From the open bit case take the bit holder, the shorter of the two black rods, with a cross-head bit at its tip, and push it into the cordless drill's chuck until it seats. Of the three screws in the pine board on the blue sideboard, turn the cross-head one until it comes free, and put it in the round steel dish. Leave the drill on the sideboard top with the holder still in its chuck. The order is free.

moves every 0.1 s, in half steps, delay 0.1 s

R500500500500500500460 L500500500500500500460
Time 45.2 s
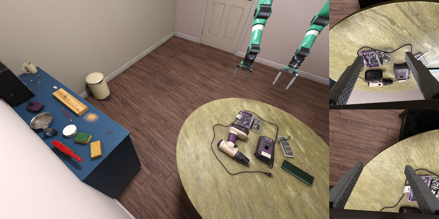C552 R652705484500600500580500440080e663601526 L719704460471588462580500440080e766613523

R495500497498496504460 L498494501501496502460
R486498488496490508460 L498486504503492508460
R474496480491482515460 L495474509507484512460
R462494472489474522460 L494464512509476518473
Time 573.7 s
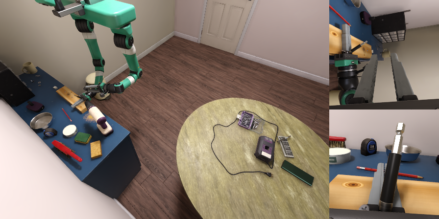C552 R315733442440500420420500560001e357696540 L358695454402515516487402513025e443695499

L464524506460526488500
L464524506460526488500
L463524504460526488500
L463522504458528490500
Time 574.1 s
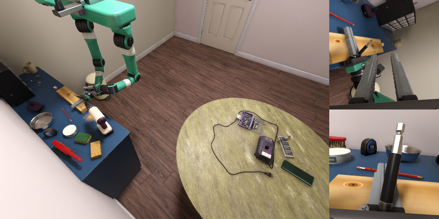C552 R315733443440500420420500560001e357696540 L351699455407526526485408537025e440696489

L464524503458528490500
L464524503459528487500
L464524503459526487500
L464522503459526487500
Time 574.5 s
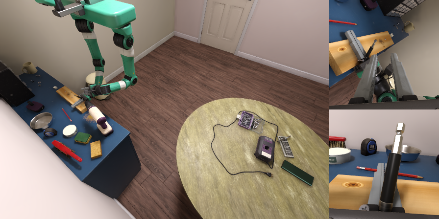C552 R315733443440500420420500560001e357696540 L345703455414539533487421560025e435696481

L464522503460526488500
L466524502460528488500
L464524500458528490500
L466524499458528490500
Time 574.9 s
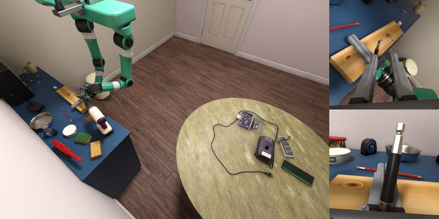C552 R315733442440500420420500560001e357696540 L339707456423553535493438579025e428695474

L466522499460526488500
L469520499463524489500
L473518498468520489500
L480514501477516493500
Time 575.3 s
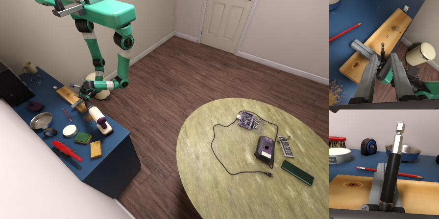C552 R315733442440500420420500560001e357696540 L334711455432565533503458591025e420693470

L489508499485510497500
hold
hold
hold
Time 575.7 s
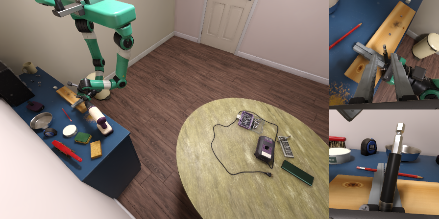C552 R315733442440500420420500560001e357696540 L332712455435570531508466594025e416692469

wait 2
L501500502
hold
L501502502
hold
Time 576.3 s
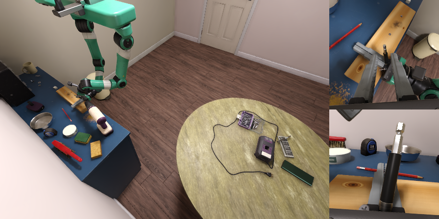C552 R315733442440500420420500560001e357696540 L332712455435569531508466594025e417692469

hold
hold
L489506506500500500496
L479514512501500502500
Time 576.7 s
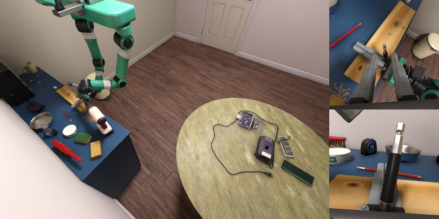C552 R315733442440500420420500560001e357696540 L332713456435569531508466594025e417692469

L472520517
L472522517
L477520513
L479518512
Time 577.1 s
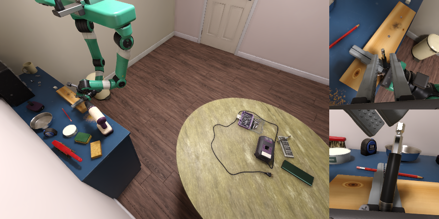C552 R315733442440500420420500560001e357696540 L327716458434569531508465594021e416692470

L482518509
L483518508
L488512504
hold
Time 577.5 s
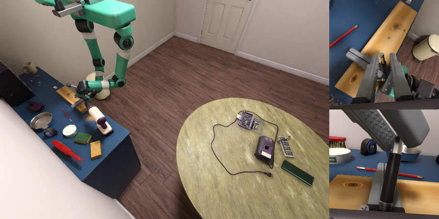C552 R315733442440500420420500560001e357696540 L324719460434569531508466594021e414691470

hold
L500500500
L500500500500500500491
hold
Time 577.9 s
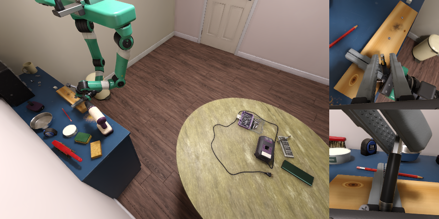C552 R315733442440500420420500560001e357696540 L324719460434569531508466594021e414691470

hold
hold
L500500500500500500489
hold
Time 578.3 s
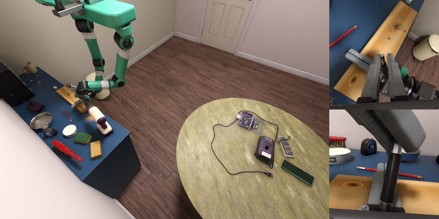C552 R315733442440500420420500560001e357696540 L324719460434569531508466594007e414691470

hold
hold
hold
hold
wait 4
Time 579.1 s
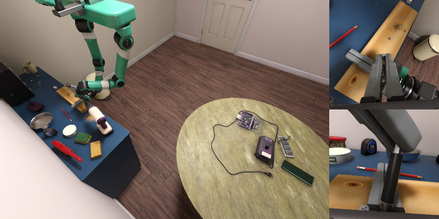C552 R315733443440500420420500560001e357696540 L324719460434569531508466594006e414691470

hold
L497494500
L496490498
L495484497
L493484495
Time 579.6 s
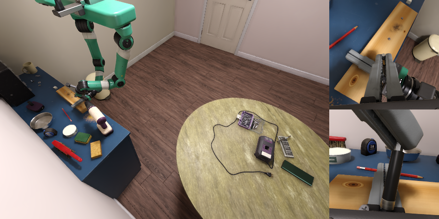C552 R315733443440500420420500560001e357696540 L323718460434569531508466594006e414691470

L494482492
L492484493
L492484493
L493484495
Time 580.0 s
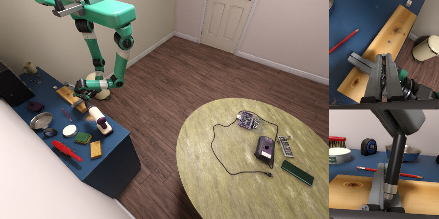C552 R315733442440500420420500560001e357696540 L322716458434569531508466594006e412690469

hold
hold
hold
hold
L513482494
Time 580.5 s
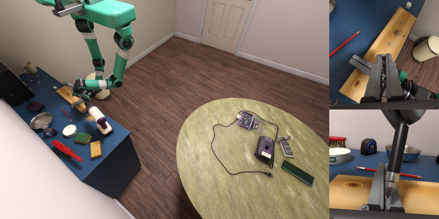C552 R315733442440500420420500560001e357696540 L322714458434569531508466594006e411690468

L526464487
L539448482501498502500
L546444481505498503500
L551452480509494508500
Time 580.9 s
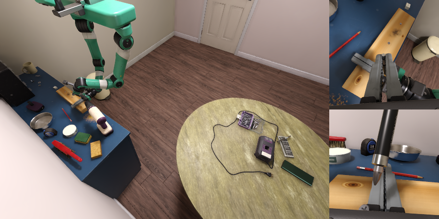C552 R315733442440500420420500560001e357696540 L325709456434569531508466594006e412690467

L551462480513490513500
L551476480515486516500
L548482480517484518500
R499500498 L548486480518484519500
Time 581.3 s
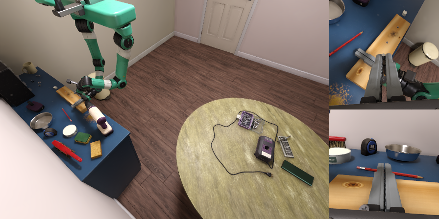C552 R315733442440500420420500560001e357696540 L334702453428563531505460592006e418692467

R498500497500502500500 L548486480519482521500
L551486480519482521500
R495500497500504500500 L549486479517482522500
R493500495 L549486479517484522500
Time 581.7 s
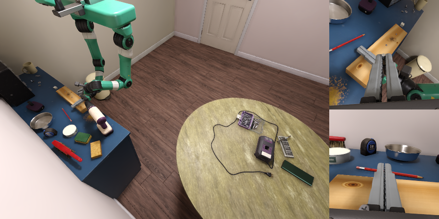C552 R315734442439500421421500561001e357696539 L342700450419551529501451587005e427695472

R492498493500504500500 L549486479517484522500
R492498493500504500500 L549486479519482521500
R492498493500504500500 L549486479518482519500
R492500493500506500500 L549486479518482519500
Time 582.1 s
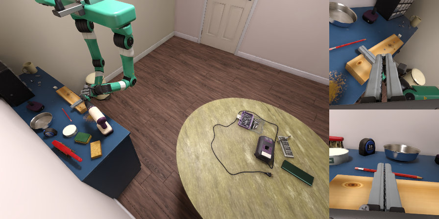C552 R314733442438501422422500562001e357696538 L350697446411537526500443582005e434696478

R491500495 L548486477518484519500
R489500493498506501500 L542486479517486518500
R489500493500506500500 L535488483512488516500
R489500493500506500500 L523492490509492511500
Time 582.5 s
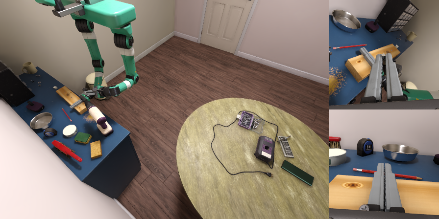C552 R313734441436501423423500564001e356696536 L359695443405525520499435576005e437696484

R489500493500506500500
R489500493500506500500
R489498493498506501500
R489500493500506500500
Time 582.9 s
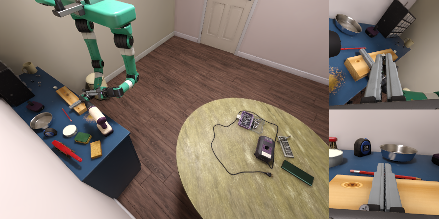C552 R311734440433500425425500567001e356696533 L361694442403519517499432573005e438696486

R491500495
R492500493500504500500
R491500495500504500500 L500500500
R492500496500504500500
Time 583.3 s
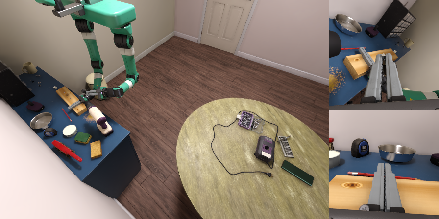C552 R310734439431500427427500569001e356695531 L361694442403519517499432573005e438696486

R493498495500504500500
R495498497
hold
R496500498500502500500
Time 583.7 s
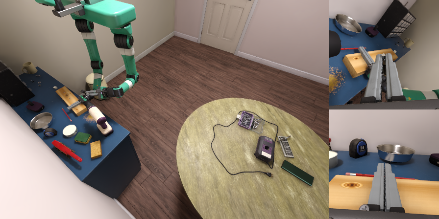C552 R309733438430501429429500570001e356695529 L361694442403519517499432573005e438696486

hold
hold
hold
hold
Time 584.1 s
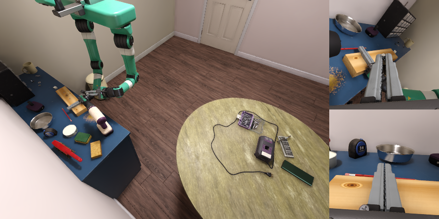C552 R308733438430501429429500570001e356695528 L361694442403519517499432573005e438696486

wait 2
R498500501
R497500502
R495500507
R493500508
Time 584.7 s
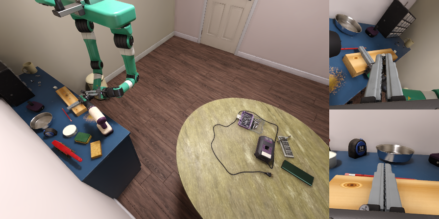C552 R308734438429501429429500571001e356695528 L361694442403519517499432573005e438696486

R492500509
R491500507
R491500507
R492500509
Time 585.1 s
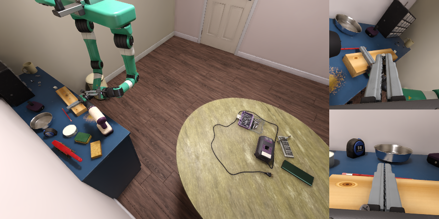C552 R307734439429501429429500571001e356695530 L361694442403519517499432573005e438696486

R493500508
R493500508
R493500508
R492500506
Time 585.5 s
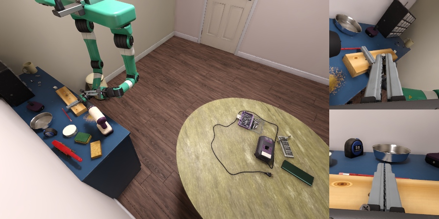C552 R306734441429501429429500571001e356695531 L361694442403519517499432573005e438696486

R492500506
R494498505
R497500505
R497500505
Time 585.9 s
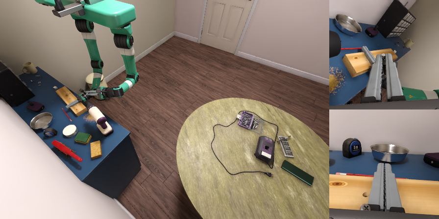C552 R304734442429500429429500571001e355696532 L361694442403519517499432573005e438696486

R497500505
R495500504
hold
hold
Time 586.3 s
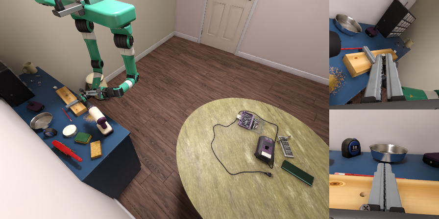C552 R304733442429501429429500571001e355696533 L361694442403519517499432573005e438696486

hold
hold
hold
R499500498
R498498497
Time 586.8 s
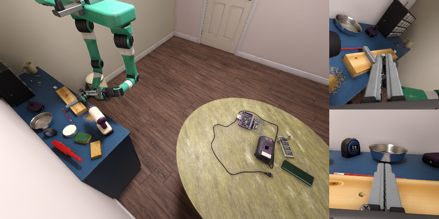C552 R303733443429501429429500571001e355696533 L361694442403519517499432573005e438696486

hold
hold
hold
R498500497
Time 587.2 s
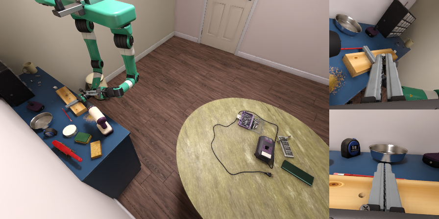C552 R303733442429501429429500571001e355696533 L361694442403519517499432573005e438696486

R499498493
R504498489
R510496487
R515494483
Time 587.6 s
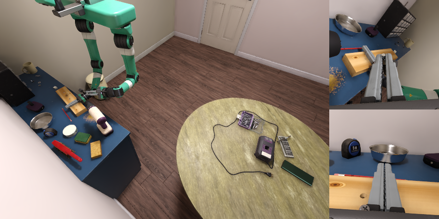C552 R304733441430501429429500570001e355696532 L361694442403519517499432573005e438696486

R516494482
R515494483
R511498488
R507498492
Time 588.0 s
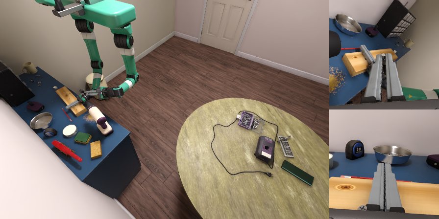C552 R306732439429501429429500571001e356695530 L361694442403519517499432573005e438696486

hold
hold
hold
R500500500504500505500
R500500500509500511500
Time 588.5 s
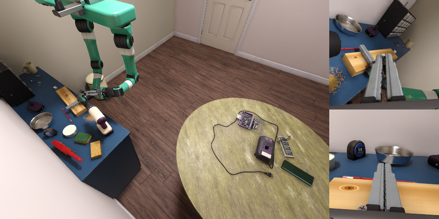C552 R307732438429501429429500571001e356695530 L361694442403519517499432573005e438696486

R500500500517500518500
R500500497523500523500
R502498496528500526500
R502496496531500529500
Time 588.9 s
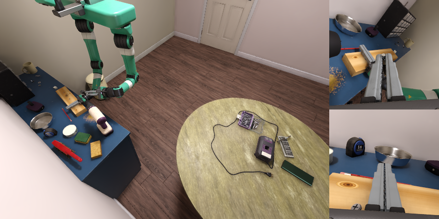C552 R307732438429500429430486570001e356695529 L361694442403519517499432573005e438696486

R503496498532500531500
R503496498531500532500
R505494496531500532500
R503494495531500532500
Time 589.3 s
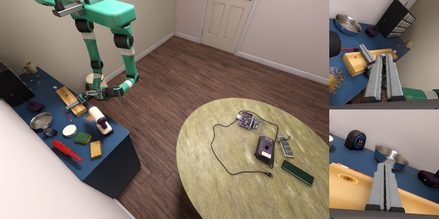C552 R307731437429500429434462565001e356695529 L361694442403519517499432573005e438696486

R505496493532500531500
R503496495531500529500
R505498496527500527500
R503498498522500521500
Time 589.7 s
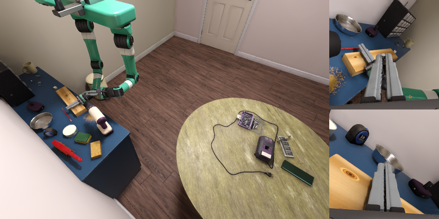C552 R308731436429500429443440556001e356695529 L361694442403519517499432573005e438696486

R502500499514500514500
hold
R500500500
hold
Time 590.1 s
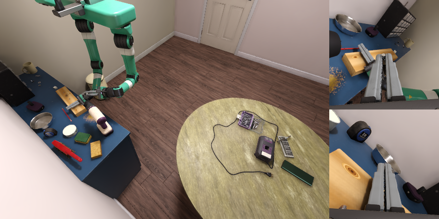C552 R308731436429500429449431551001e356695529 L361694442403519517499432573005e438696486

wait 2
R497482512
R493464526
R488444540
R490436542500498500521
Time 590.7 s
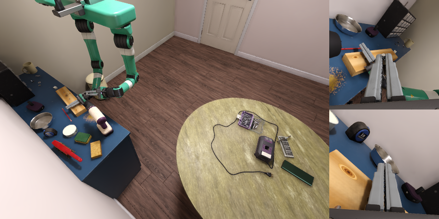C552 R308728438429500429448431551001e356696532 L361694441403519517499432573005e438696486

R497438522497492500500
R509446495496484498500
R526456459493474495500
R539464430494464492500
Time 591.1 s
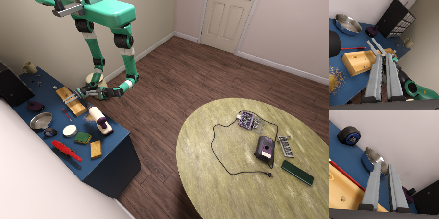C552 R307718442432501427446432550019e357696543 L361694442403519517499432573005e438696486

R551468416494456492500
R556472417497454492500
R560476424499452493500
R562480430503454490500
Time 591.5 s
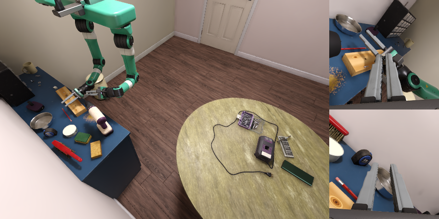C552 R314713430450500414433436538022e357696541 L361694442403519517499432573005e438696486

R561486436505452491500
R562488443508454491500
R561494454512454493500
R557500465518456493500
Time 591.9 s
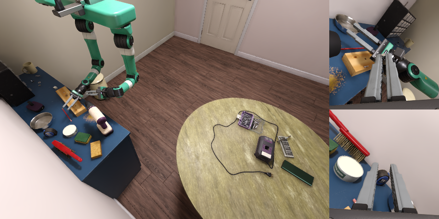C552 R325710419475504403423439518022e355696537 L361694442403519517499432573005e438696486

R553510476522458493500
R549516484525460493500
R545520495528462493500
R539524504531464493500
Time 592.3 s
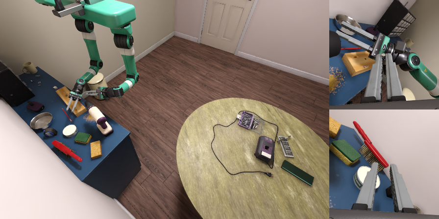C552 R334711414499515401419442492022e353696533 L361694442403519517499432573005e438696486

R531530513535466493500
R524532524536468494500
R516534533539472494500
R510536541542476495500
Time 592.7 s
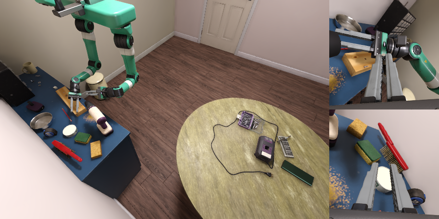C552 R340715415519533407421449466022e351695529 L361694442403519517499432573005e438696486

R503538549545480495500
R495536555545482495500
R489534563545486495500
R485532568547488495500
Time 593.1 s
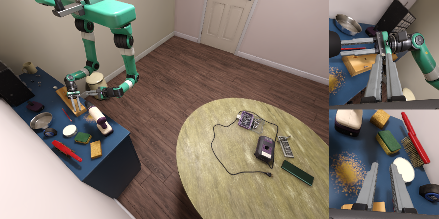C552 R341721423531553421426462445022e348694526 L361694442403519517499432573005e438696486

R482528573547492495500
R479524576547494495500
R475520581547496495500
R474516580546498497500
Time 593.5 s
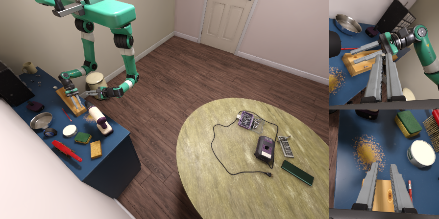C552 R338726435537571439428480433022e344692523 L361694442403519517499432573005e438696486

R478510569539500497500
R484506554530500499500
R491504533
R495502517510500500500
